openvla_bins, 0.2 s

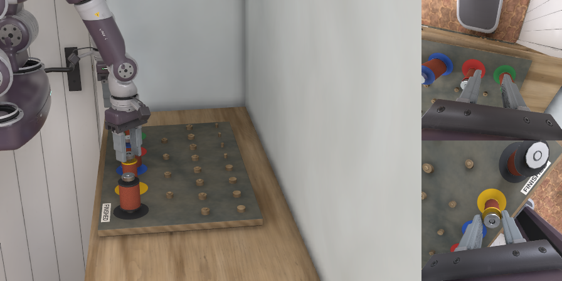R -204 32 1666, 2 92 39, -68 30 -67, 39. L -288 -115 1906, 3 92 40, -10 -39 91, 41. Base. Camera 798, -2 -92 -39

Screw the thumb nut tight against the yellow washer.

128 128 128 127 50 95 105 128 128 128 128 128 128 112 128 128 128
